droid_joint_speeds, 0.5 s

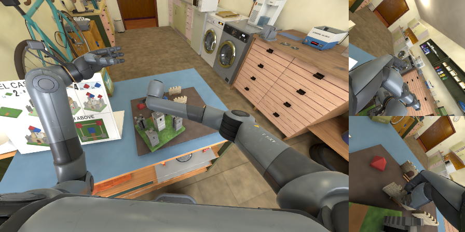R joints 65 9 -71 68 28 -69 54, 644 126 65, 8 -20 -98, 93 37 0, 6, tips 17 35 124, 24 57 125, 6 58 125, -13 40 67. L joints 12 22 24 132 70 -68 78, 548 240 394, 27 -96 3, -95 -26 15, 96, tips 17 13 122, 29 -106 123, 6 -107 125, -18 -107 121. Torso joints 774. Base. Head 3 52. Camera 126 5 590, 62 4 -78, 6 -100 0

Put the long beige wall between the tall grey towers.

[0.04, 0.06, 0.04, 0.11, 0.05, -0.06, -0.02, 1.00, 0.001, 0.022, -0.009, 0.001, -0.008, -0.005, 0.000, -0.008, -0.005, 0.000, 0.002, -0.006, 0.00, 0.00, 0.00, 0.00, 0.00, 0.00, 0.00, 0.00, 0.000, 0.000, 0.000, 0.000, 0.000, 0.000, 0.000, 0.000, 0.000, 0.000, 0.000, 0.000, 0.001, 0.000, 0.000, 0.000, 0.00, 0.00]
